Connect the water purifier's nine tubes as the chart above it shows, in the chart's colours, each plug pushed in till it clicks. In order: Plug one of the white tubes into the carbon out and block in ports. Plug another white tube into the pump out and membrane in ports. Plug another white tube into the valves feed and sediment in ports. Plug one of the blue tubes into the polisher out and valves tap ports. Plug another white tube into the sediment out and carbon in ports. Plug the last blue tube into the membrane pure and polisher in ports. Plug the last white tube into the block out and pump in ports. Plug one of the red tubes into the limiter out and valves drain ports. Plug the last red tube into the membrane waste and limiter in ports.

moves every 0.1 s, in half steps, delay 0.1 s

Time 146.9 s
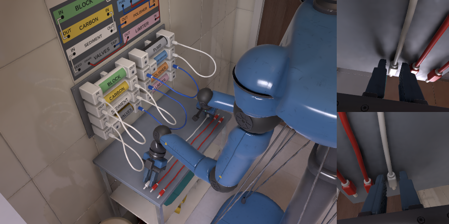C545 R542772517514590541414491550025e607714462 L470773416470586458581500442025e541712382

R500500500500500500475 L500500500500500500475
L500500500
hold
hold
hold
R500500500
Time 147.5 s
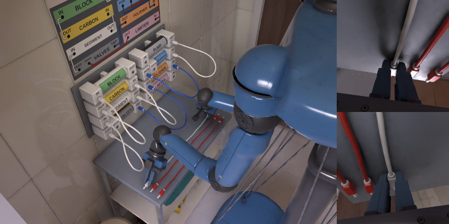C545 R542772517514590541414491550013e607714462 L470773416470586458581500442013e541712382

R502496500 L502496500
R508476502501498502500 L505476503502502500500
R517454506503492505500 L515450508504508501500
R546436515508478508500 L540430524509524506500
R567420520513464515500 L562416541516540510500
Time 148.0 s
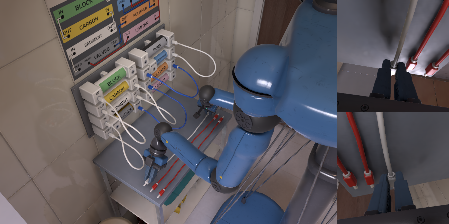C545 R545765519509590543412487545013e615714458 L472765418467587462578502438013e546713378

R545400509514458520500 L558406551520548513500
R506384493512456519500 L541404553522550513500
R468380478508454518500 L520406554522552511500
R442384466504454519500 L505406557521550509500
R426390458499454520500 L498404561523550507500
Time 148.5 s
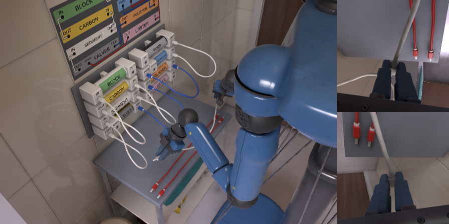C545 R549736517474584548405468505013e628713450 L484739432448585499541524412013e554714368

R418392456497454522500 L497400565525550508500
R409398460495452521500 L497396567525550506500
R400404462491452521500 L492398570524548504500
R390410468489452520500 L484402576524548502500
R385416473487450520500 L479408581525546500500
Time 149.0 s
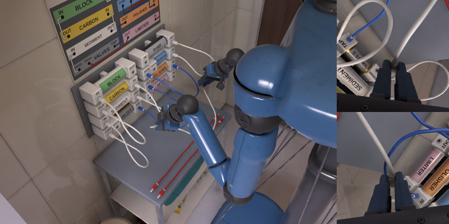C545 R525708506441577525420450468013e609714462 L482711450453578542496546411013e547714377

R384420477486450517500 L476410587525546498500
R386422479486454515500 L475412589524544495500
R389426482486456515500 L475418589524542493500
R395432486487458513500 L475428582520538492500
R411446494488468509500 L471444569516528493500
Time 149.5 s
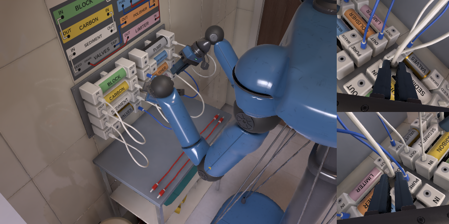C545 R494687500428568487448434445013e580704480 L475688475481566573465565433013e524706396

R430462502490478506500 L472460557512520494500
R451478507495488503500 L477478538507510496500
R471488510498496501500 L483490521502504499500
R486494505 L492496508
hold
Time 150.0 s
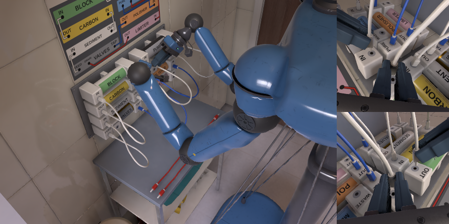C545 R479680501429564473459430442013e570697486 L469680486494561579459571442013e516700402

hold
hold
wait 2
L500500500
hold
hold
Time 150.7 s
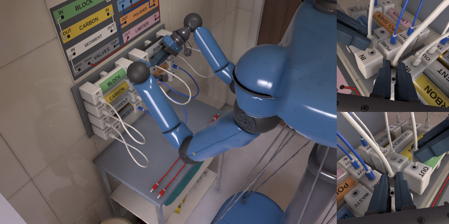C545 R479680501428564473459429442013e570697486 L469680486493561579459571442013e516700402

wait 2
R500502502 L498500500
R498508510 L490506500
R494512517 L479512501
R488508518 L478508507
R482502516 L481502512
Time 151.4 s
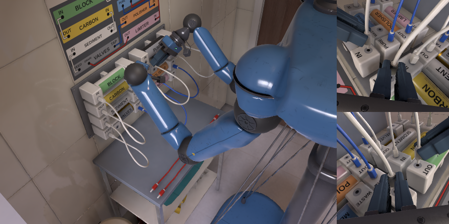C545 R477682504428564472459429442013e570697487 L465682487494561579459571442013e514700402

R480498516 L480500514
R477498517 L478500515
R468502521 L468500521
R463502526501500502500 L463500526
R466502523 L468500523
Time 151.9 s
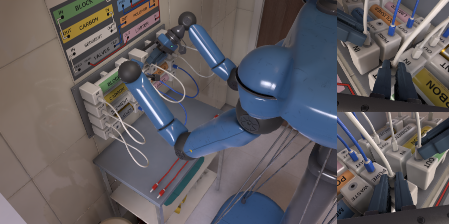C545 R473681507430565471459430442013e566693490 L461682490495562578459570442013e510696405

R474502516
R486502509 L486502509
R496502501 L498502501
R498502500 L498500501
L498500501502498500500
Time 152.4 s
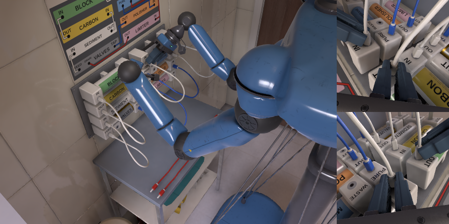C545 R473682507429564472459430442013e567694490 L461682490494561579459571442013e511697404

L495500503
hold
hold
R498502501500500500500 L498502501500500500500 B500500500
hold
hold
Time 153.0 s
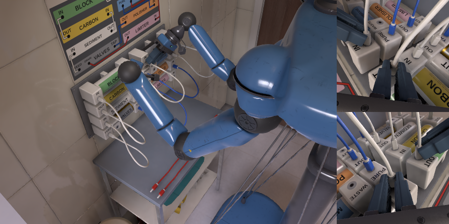C545 R473682507429564472459430442013e567694490 L461682490494561579459571443013e511697404

hold
R498500501 L498500501
hold
hold
hold
R500500502500500500512 L500500502500500500512
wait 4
R500500498
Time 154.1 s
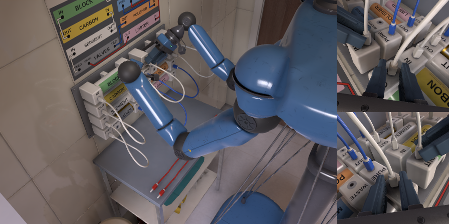C545 R473682508429564472459430442025e567694490 L461682490494561579459571442025e511697404

L500500498
R510490502 L501490486
R526476510500502500500 L501478469500498500500
R556480513502510499500 L504486446497490503500
R589502513507522496500 L512512423492480506500
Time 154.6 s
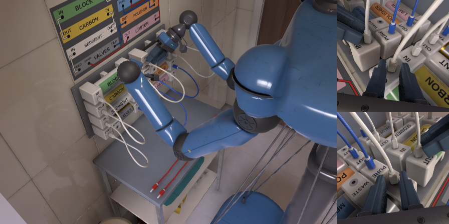C545 R477679509428564474458430442025e569695490 L461679485493561579460570442025e512699402

R607528509510534492500 L518540414488470507500
R609550501513540489500 L521564419484464509500
R605566498513542487500 L522580425480462508500
R603572497512544484500 L519588428480460506500
R601578499510544484500 L518592432480460506500
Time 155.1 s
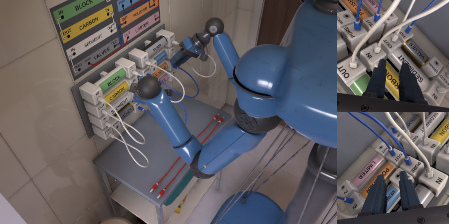C545 R503688510430571502437439452025e586707479 L465692465469569565474560424025e527708391

R598582500508544483500 L520592433479460503500
R598584502506544481500 L522592431477458501500
R594588501506544481500 L522594431477458501500
R588594502505544481500 L522594431478458499500
R582600503503544480500 L523594429478458497500
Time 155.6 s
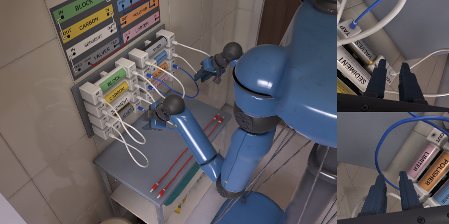C545 R532714511452580536412455484025e618714456 L472721444446579530509541409025e550714373

R569606504501544480500 L520596433479456495500
R557610503499542479500 L519596437479454493500
R543612502496542481500 L514592442478454491500
R530612503494544480500 L511588445478452487500
R516602504492542480500 L505582452480454487500
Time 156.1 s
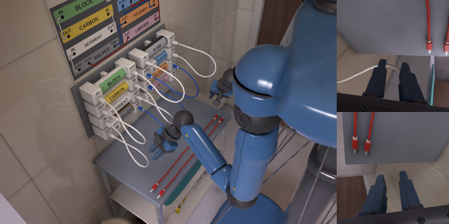C545 R549744512486587548406473522025e627713453 L477747426447584489550520416025e552714370

R503590505492538482500 L500574457483456486500
R493572504491534484500 L498562465487460487500
R486552505491528488500 L498548473490468489500
R487532503492520490500 L501534480492478492500
R489518502496512493500 L501522486495486495500
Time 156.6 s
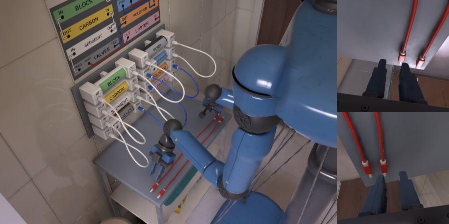C545 R548765513515590541416490553025e612714459 L476764416467586461579503438025e546713377

R494508501497506497500 L499510494499492498500
R498502501
hold
L502500500
hold
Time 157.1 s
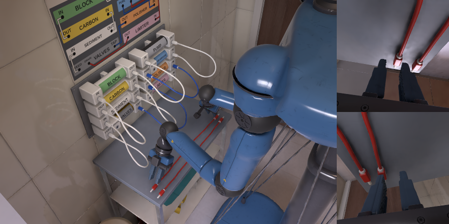C545 R547766514519590538418493557025e609714461 L477767415470586458582500443025e545713378

R511508496500506500500 L502508492500502498500
R526518494500512500500 L504518482500504498500
R526524494500512500500 L504524482500504500500
R513524497 L502522492
R504518499 L500516500
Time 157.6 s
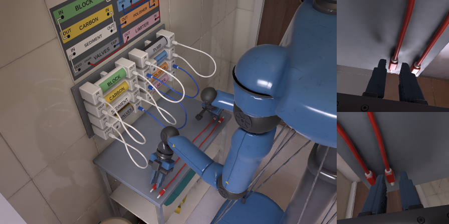C545 R551770513522590537422493562025e611714460 L477771412470586459581500441025e547714376

R500510500 L500510500
L500504500
hold
hold
R500500500500500500475 L500500500500500500475
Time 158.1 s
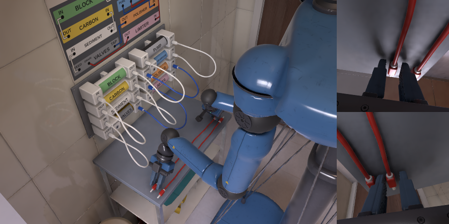C545 R551772513522590537422493562025e612714460 L477773412470586459580500441025e547714376

hold
hold
hold
hold
hold
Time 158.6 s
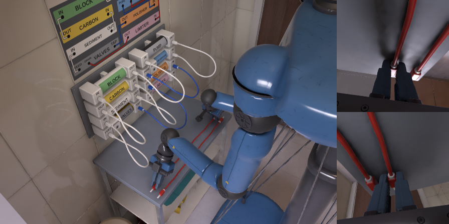C545 R551773513522590537422493563013e611714460 L477773412470586459580500441013e547714376

R500494500 L502494500
R500474502501498502500 L502472500500502500500
R498454508506492508500 L506448501498508500500
R491450521514478518500 L518430500496520499500
R483456531522466528500 L531424501494532501500
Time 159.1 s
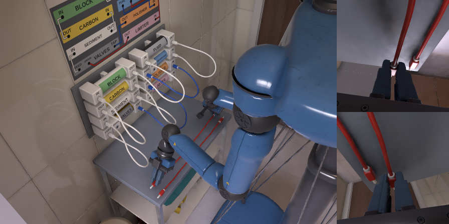C545 R550765515512590543418484555013e616714458 L479763413467586461575499434013e549714374

R472466532523462534500 L532428503494536501500
R462478532520460538500 L530438505494538499500
R452486530518460539500 L523446507494538499500
R445492524513460540500 L520450511492538498500
R442494519509458541500 L517452516492538498500
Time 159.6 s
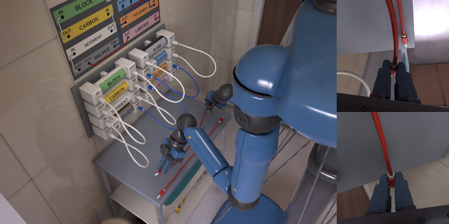C545 R538759523464577553416448518013e628713450 L487745415454584470547494412013e555714366

R443494514507460541500 L512456517494538499500
R447494506503464540500 L504460519494534499500
R450492503500466537500 L499466522494530499500
R451492499498466534500 L492470527494530499500
R448494492494466534500 L483474531494532499500
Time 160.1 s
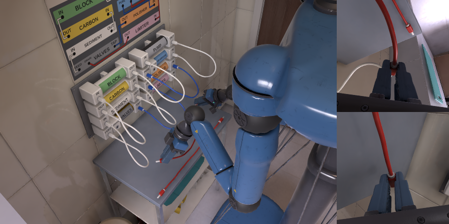C545 R524757524424556534438422491013e624713449 L488735421448583482516489402013e554714366

R444492485492466535500 L473474535494532499500
R438490477487462536500 L464476541492532500500
R431488470486460536500 L454478547492534500500
R426486464483458537500 L447482551492536500500
R421482459480456534500 L440488556492538500500
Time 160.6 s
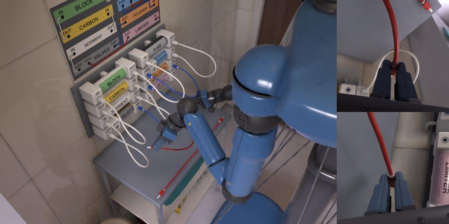C545 R506754517404528498473405485013e612714461 L477729433444583493484481403013e549714376

R419468452478456532500 L433496558492540500500
R422452447477456528500 L428502561494540501500
R431430445480458522500 L425512565494538501500
R442416449484464515500 L427520565493534503500
R455424465488472509500 L438520555496526501500
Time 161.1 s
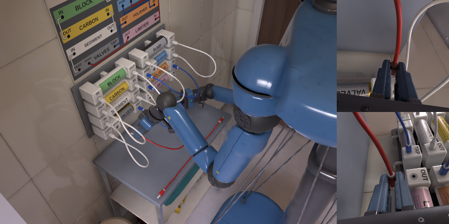C545 R486739504409501459499400499013e594710477 L457731450444583507451474417013e537711388

R465442482492482506500 L451516544498518501500
R474466496 L466510531500510502500
R485484503500496500500 L479504518
R493494503500498500500 L492500506
hold
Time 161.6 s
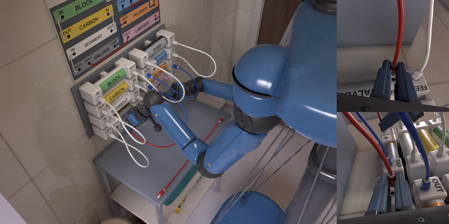C545 R480730503413497451502400503013e588707481 L448733457444582511444472422013e531709394

hold
hold
R493508504 L486498497500502500500
R484516509500498500500 L476496496
R481512512 L475496502
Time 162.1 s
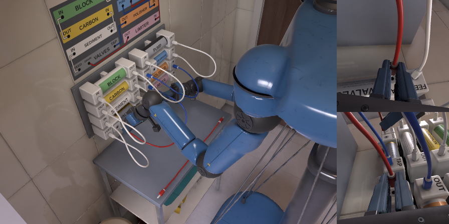C545 R478732503413497450502400503013e585705484 L445733457444582511444472422013e530708394

R480504514 L479500510
R480500514 L480500514
R478500515 L477498517
R468500521 L470500522
R464500524 L464500524
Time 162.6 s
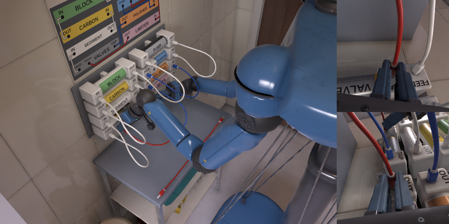C545 R474733507414497449502400503013e578700490 L441733460445583510444472422013e525705398

R466500523 L468500523
R474500516 L475500519
R486500509 L486500509
R496500501 L498500501
R498500500 L498500500
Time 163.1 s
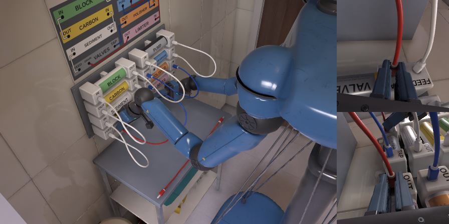C545 R473733507414497449502400502013e578700490 L440733460445583510444473422013e525705398

hold
L495500503
hold
R498502501500500500500 L498502501500500500500 B500500500
hold
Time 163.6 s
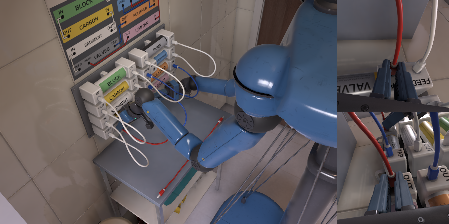C545 R473733507414497450502400503013e578701489 L440733460445583511444472422013e525706398

hold
hold
R498502501500500498512 L498502501500500500512
hold
hold
hold
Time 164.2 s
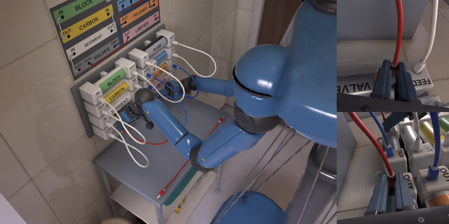C545 R473733507414497449502400502025e578701490 L440733460445583511444472422013e525706398

hold
hold
R502498499 L502498499
R519500508500502502500 L511482496502500500500
R538504521500504500500 L526462494
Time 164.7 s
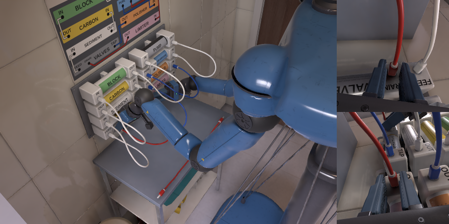C545 R473733508414497449502400502025e580701489 L440733460445583511444473422025e526706398

R551538526506512493500 L548460478502490500500
R560580524515524487500 L565470460502474499500
R562592515521534482500 L570488448505466497500
R560582508524538475500 L564506445507460496500
R561562502525540471500 L556520443507458496500
